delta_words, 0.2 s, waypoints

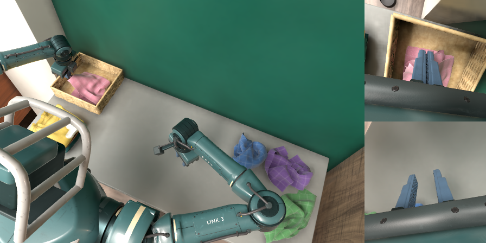R 45 972 388, 0 100 0, -55 0 84, 30. L -435 1025 776, -18 97 13, 39 -5 92, 2. Base. Camera 1911, 4 88 48, 100 -5 0

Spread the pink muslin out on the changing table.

R right 0 L right 8 up 35 near 5 tipright 1 close 2
